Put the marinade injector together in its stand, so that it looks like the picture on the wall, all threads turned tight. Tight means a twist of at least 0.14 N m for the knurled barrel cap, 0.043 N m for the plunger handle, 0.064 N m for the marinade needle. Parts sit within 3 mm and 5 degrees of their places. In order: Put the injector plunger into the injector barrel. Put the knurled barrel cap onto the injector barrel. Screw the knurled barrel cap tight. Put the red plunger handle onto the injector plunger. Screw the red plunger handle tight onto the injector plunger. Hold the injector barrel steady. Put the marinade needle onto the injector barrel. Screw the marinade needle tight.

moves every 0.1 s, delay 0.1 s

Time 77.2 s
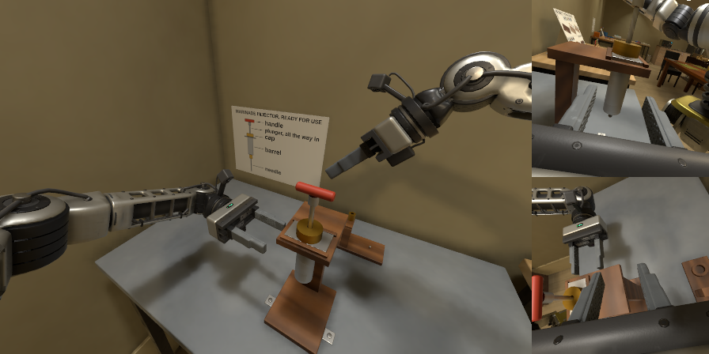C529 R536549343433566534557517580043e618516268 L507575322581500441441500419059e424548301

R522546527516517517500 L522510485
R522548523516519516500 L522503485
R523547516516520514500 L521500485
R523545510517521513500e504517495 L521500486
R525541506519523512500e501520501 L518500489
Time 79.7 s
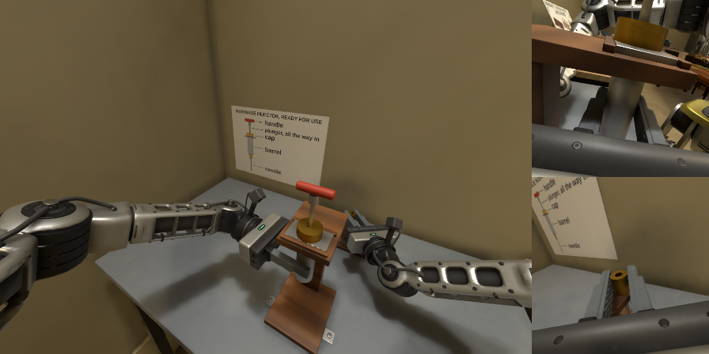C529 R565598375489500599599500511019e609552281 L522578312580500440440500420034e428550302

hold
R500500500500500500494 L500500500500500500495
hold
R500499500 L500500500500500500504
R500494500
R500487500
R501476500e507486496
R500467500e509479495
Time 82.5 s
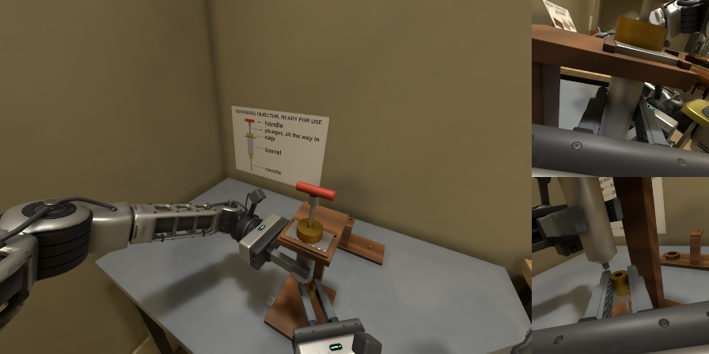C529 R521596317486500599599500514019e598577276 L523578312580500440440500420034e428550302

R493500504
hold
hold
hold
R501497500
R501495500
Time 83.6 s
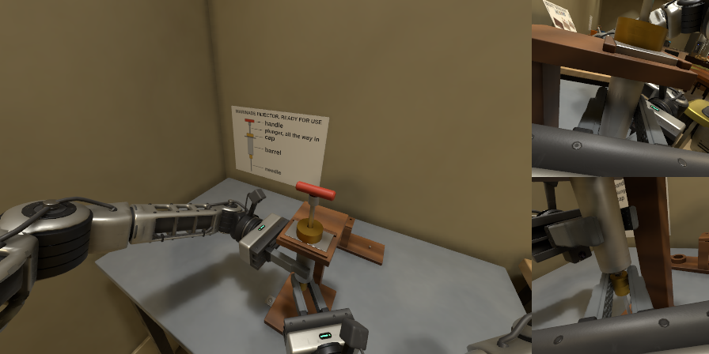C529 R518593319485500599599500515019e595578278 L522578312580500440440500420034e428550302

R498499500501487500500e519481500
R498498499501480500500
R497498499500475501500
R497498499500473501500
R497498498501473500500
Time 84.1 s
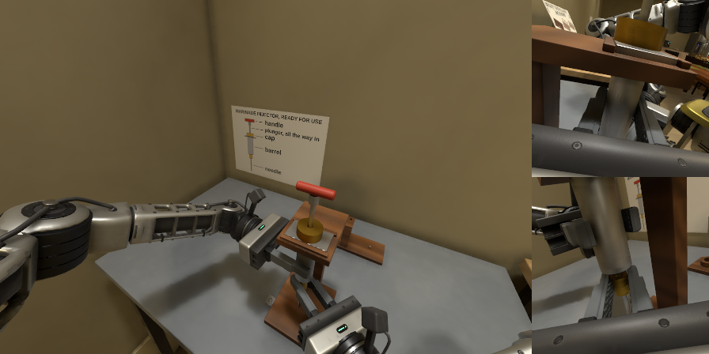C529 R517593318454500589589500546019e607566276 L522578312580500440440500420034e428550302

R497498498501473500500e522469488
R497498497500473501500
R497498497500474501500
R498498497500475500500
R499499497500478500500e501488502
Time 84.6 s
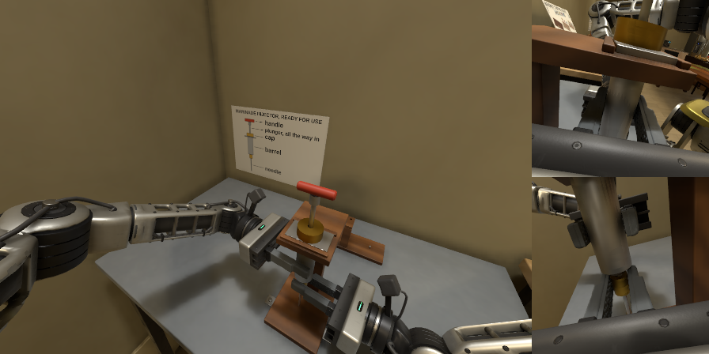C529 R516593317417500556556500583019e617551270 L522578312580500440440500420034e428550302

R499499498500483500500
R499500498500491500500e499496503
hold
R500501500e501505497
hold
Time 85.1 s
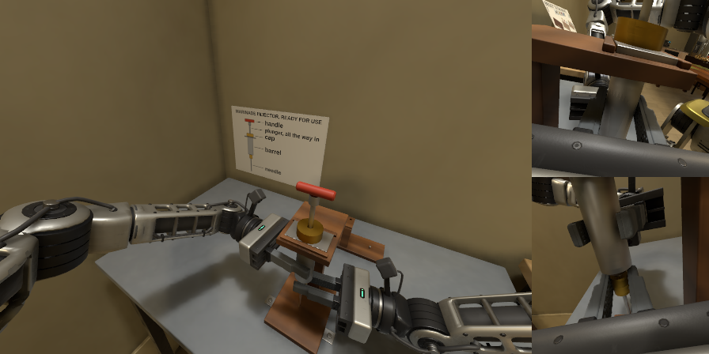C529 R515593316407500538538500593019e617548272 L522578312580500440440500420034e428550302

hold
R500501500500500500511
hold
hold
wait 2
R498499497500502500500
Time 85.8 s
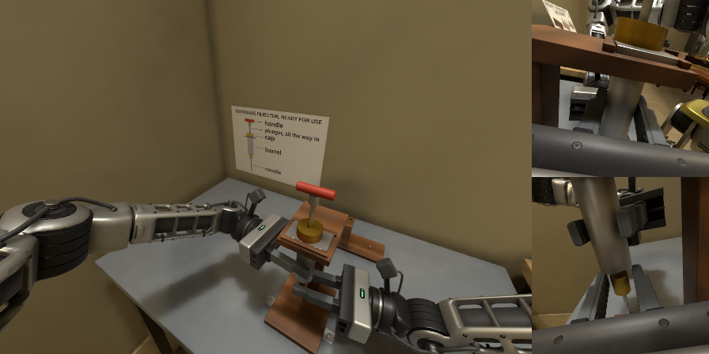C529 R515593316407500538538500593030e617548271 L522578312580500440440500420034e428550302

R496499494500504500500
R493499496500505500500
R490499502500506500500
R486499506500506500500
R485500507500505500500
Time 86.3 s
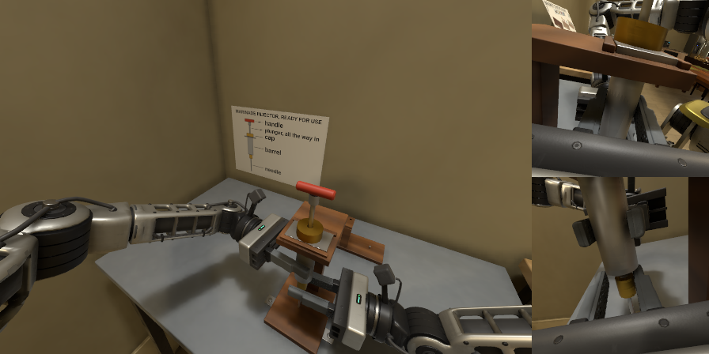C529 R512593316411500546546500589031e617553270 L522578312580500440440499420034e428550302

R486500507500505500500
R488500508500505500500
R496500512500505500500
R505500516500506500500
R513500509500506500500
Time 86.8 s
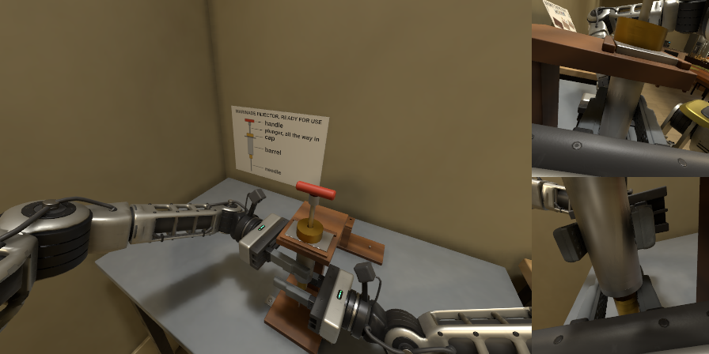C529 R508593321415500553553500585030e614557273 L522578312580500440440500420034e428550302

R516500498500506500500
R518500493500506500500
R517500492500506500500
R517500491500506500500
R516500490500506500500
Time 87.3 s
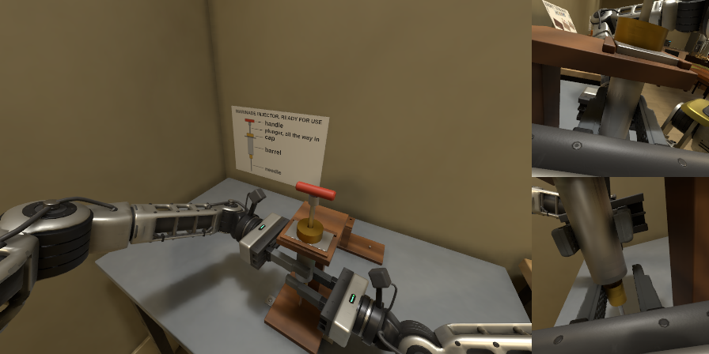C529 R516593320422500563563500578031e619557266 L523578312580500440440501420034e428550302

R506500488500504500500
R494500488
R487500495e493505510
R486500505
R485500510
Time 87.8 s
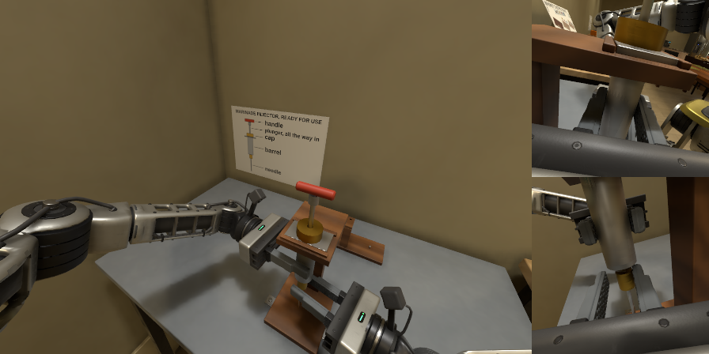C529 R516593315426500567567500574031e619558265 L522578312580500440440499420034e428550302

R485500511
R485499511
R486499511
R495499513
R506500513
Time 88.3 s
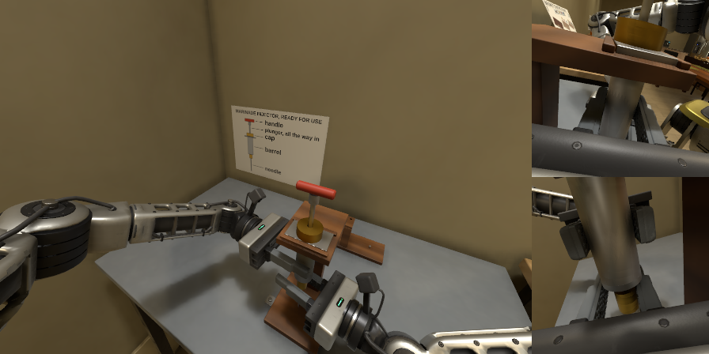C529 R509593321426500567567500574031e613560272 L522578312580500440440499420034e428550302

R512500505
R514500495
R515500491
R516500489
R516501489
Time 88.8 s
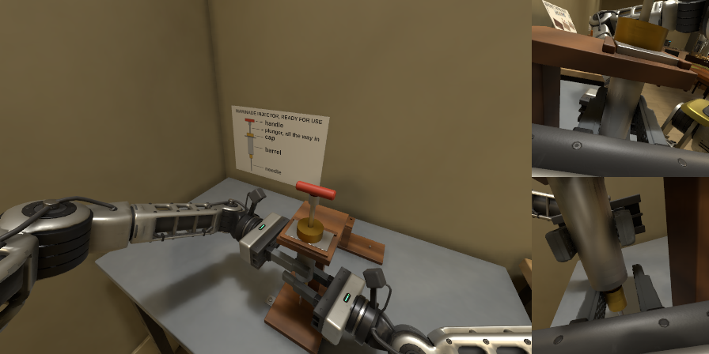C529 R515592321425500566566500575031e618558267 L523578312580500440440501420034e428550302

R514501489
R505501488
R495500487
R488500494e492505509
R486500505
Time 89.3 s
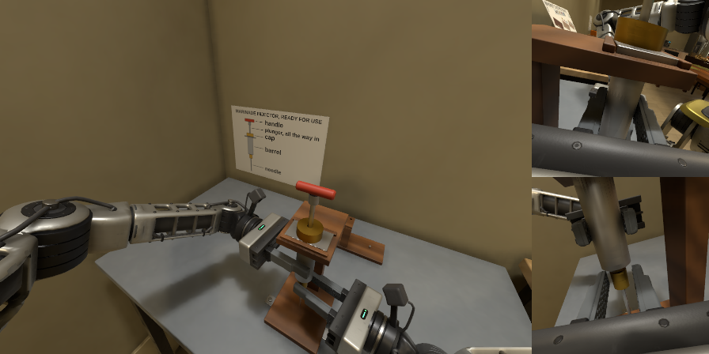C529 R517593315426500567567500574031e619558265 L522578312580500440440500420034e428550302

R485500510
R484500511
R484500511
R486500511500500500500
R497500514500505500500
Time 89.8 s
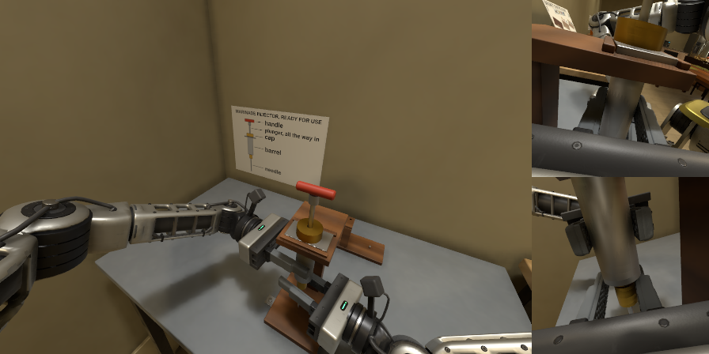C529 R510593321426500567567500574031e613561271 L522578312580500440440499420034e428550302

R509500516500510500500
R516500508500512500500
R517500496500513500500
R518500490500514500500
R517501487500514500500
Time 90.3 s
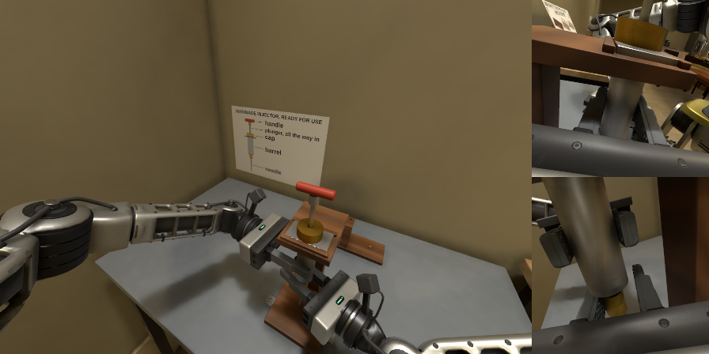C529 R514593324438500578578500562031e613563271 L523578312580500440440500420034e429550302

R514501486500513500500e498510495
R512501486500513500500e495512498
R504499492500513500500e487517504
R495499499500513500500
R494499501500508501500
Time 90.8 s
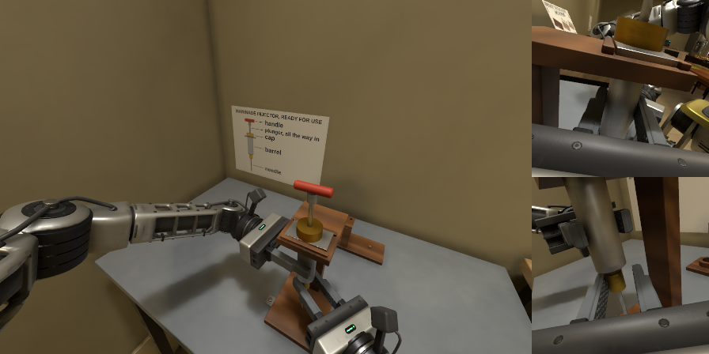C529 R519592318461500592592500539030e608572270 L522578312580500440440500420034e428550302

R497500500500503500500
L501500500500500500500
hold
R500500500500500501482
hold
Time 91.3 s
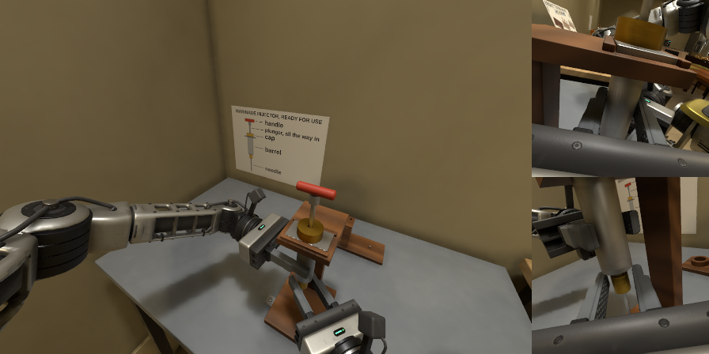C529 R518592318466500594594500534030e606574271 L522578312580500440440500420034e428550302

hold
hold
hold
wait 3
R500500500500499500492
R499499500500494500500
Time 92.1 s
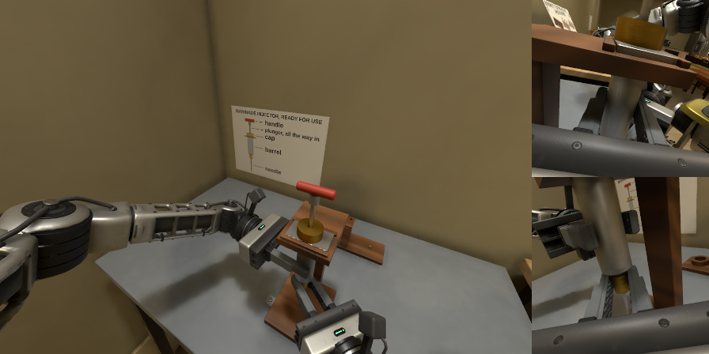C529 R518592318466500594594500534019e606574271 L522578312580500440440500420034e428550302

R499499499500488500500
R498499499501480500500
R497499498501475501500
R497499498500473501500
R497498497500473500500e516472492
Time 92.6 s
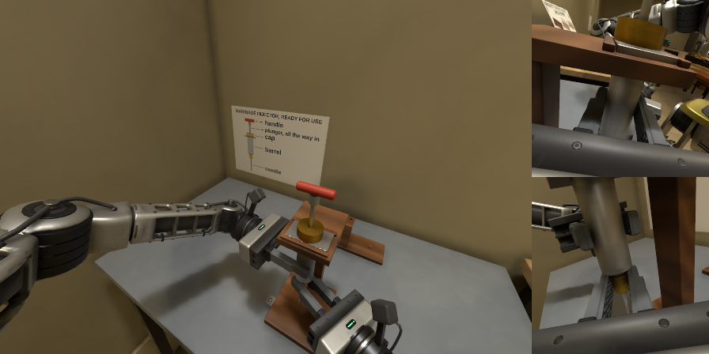C529 R517592317442499581581500558020e615564267 L522578312580500440440500420034e428550302

R498498497500473500500
R498499497500473500500e503476507
R499500497500477500500 L500500500
R499500498500483500500
R499500498499490500500
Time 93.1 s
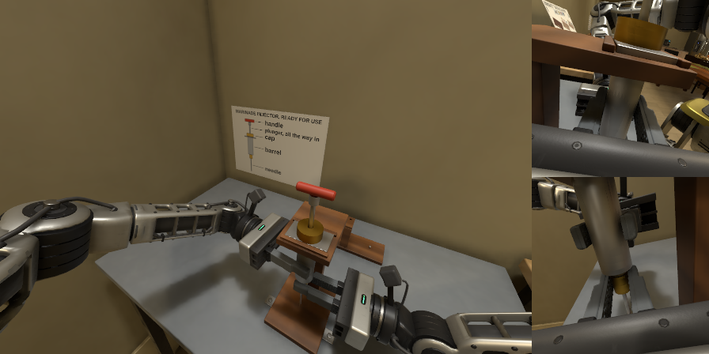C529 R516592316411500545545500589020e619551268 L522578312580500440440500420034e428550302

R500500499499496500522
hold
hold
hold
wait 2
L500500500500500500526
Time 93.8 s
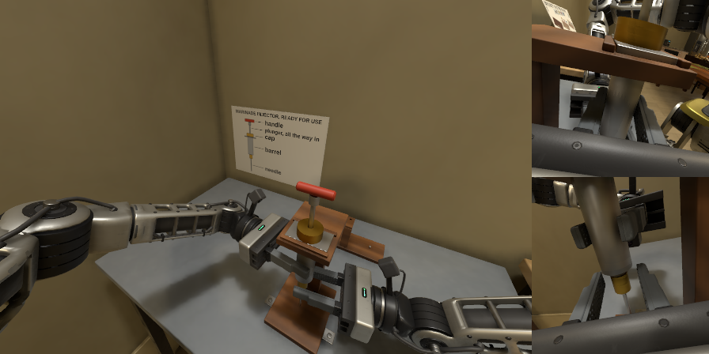C529 R516592316407500537537500593042e618548270 L522578312580500440440500420034e428550302

hold
hold
hold
R502500499 L498500501
R507500497 L495500504
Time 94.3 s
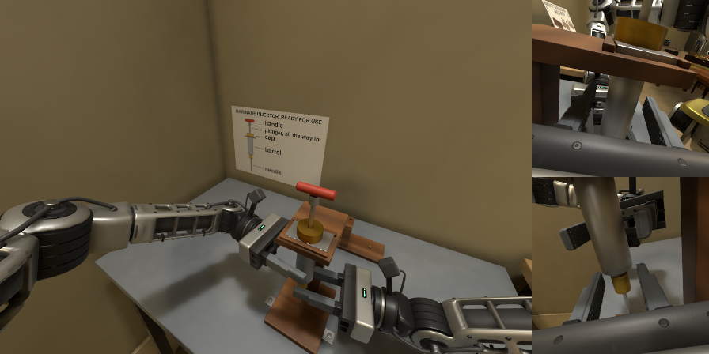C529 R516592316407500537537500593042e618548270 L522578312580500440440500420060e428550302

R515500494 L489500509
R525500490 L482500514
R532500487e515493472 L475500519
R534500486 L470500522
R529500487 L469500523
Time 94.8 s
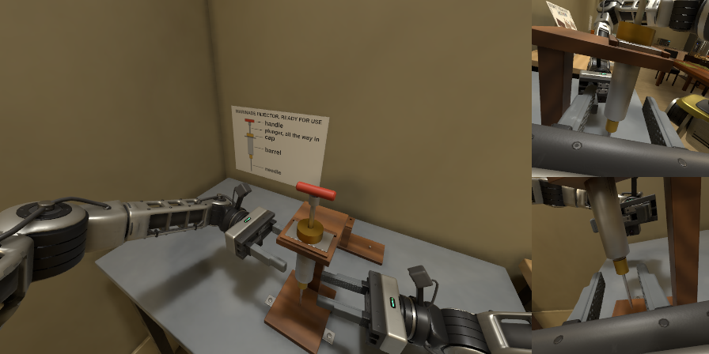C529 R530593310407500537537500593042e625545258 L511578321580500440440500420060e427550301

R520500492 L471500521
R511500495 L477500517
R505500498 L485500511
L492500506
hold
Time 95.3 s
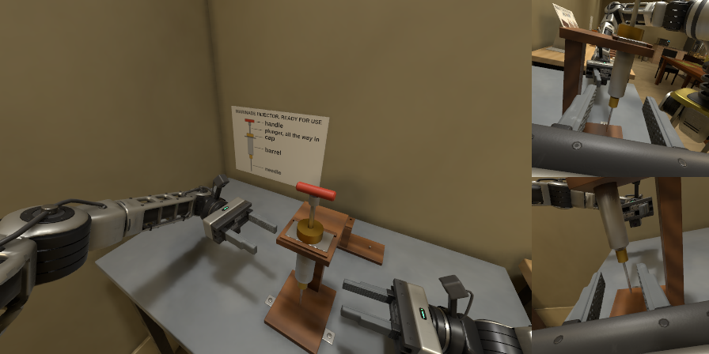C529 R536593307407500537537500593042e627543253 L500578329580500440440500420060e428552301

hold
hold
hold
hold
hold
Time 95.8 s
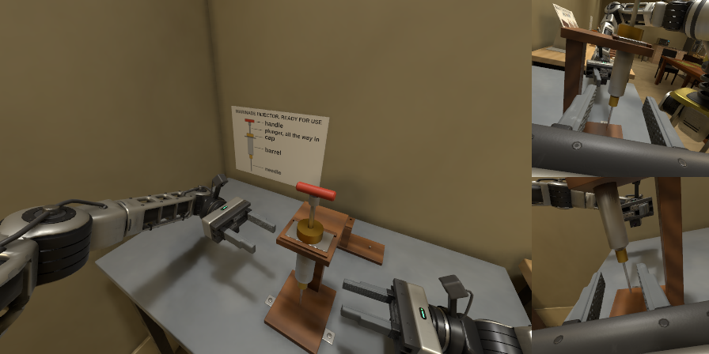C529 R536593307407500537537500593042e627543253 L500578329580500440440500420060e428552301

hold
hold
hold
hold
hold
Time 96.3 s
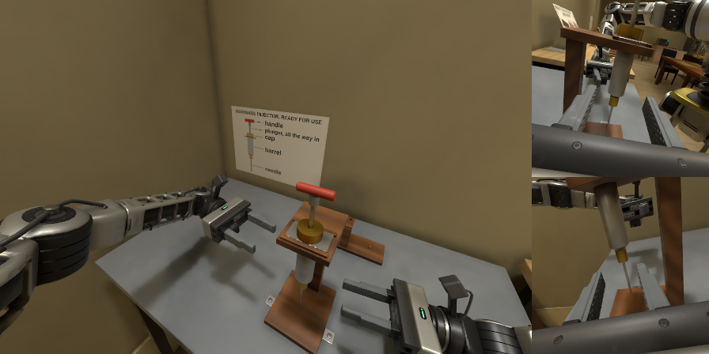C529 R536593307407500537537500593042e627543253 L501578329580500440440500420060e428552301

done
